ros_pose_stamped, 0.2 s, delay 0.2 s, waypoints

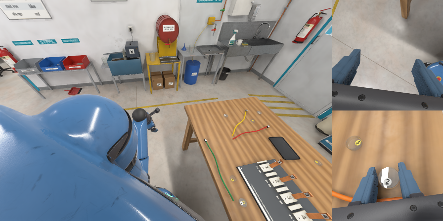R 229 -467 19, -35 -66 -67, -88 47 0, 38. L 374 429 135, 42 12 -90, -32 -91 -27, 94. Base. Head 42 47. Camera 90 53 772, 51 45 -73, 66 -75 0
right_pose: {position: {x: 0.2287, y: -0.4674, z: 0.0187}, orientation: {x: 0.470, y: -0.784, z: 0.210, w: 0.347}}
right_gripper: {position: 0.0384}
left_pose: {position: {x: 0.3737, y: 0.4294, z: 0.1347}, orientation: {x: -0.956, y: 0.191, z: -0.201, w: 0.101}}
left_gripper: {position: 0.0940}
base: {forward: 0.0000, left: 0.0000, turn_left: 0.000}
head: {pan: 0.725, tilt: 0.819}

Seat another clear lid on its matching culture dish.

right_pose: {position: {x: 0.2322, y: -0.4610, z: 0.0606}, orientation: {x: 0.509, y: -0.759, z: 0.227, w: 0.337}}
right_gripper: {position: 0.0354}
left_pose: {position: {x: 0.3738, y: 0.4293, z: 0.1347}, orientation: {x: -0.956, y: 0.191, z: -0.201, w: 0.101}}
base: {forward: -0.0001, left: -0.0006, turn_left: 0.000}
